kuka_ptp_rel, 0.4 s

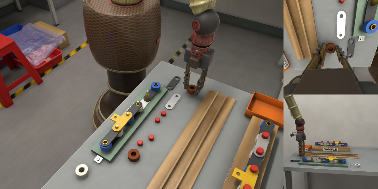R joints 37 23 37 93 0 28 64, 452 -322 823, -1 0 -100, -98 19 1, 36. Torso joints 236. Base. Camera 531 -1027 1481, -27 64 -72, 93 37 -1

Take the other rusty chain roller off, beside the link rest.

PTP_REL {A1 -0.33, A2 1.52, A3 0.59, A4 -0.88, A5 0.02, A6 -1.24, A7 0.30}
GRIP(26.4)
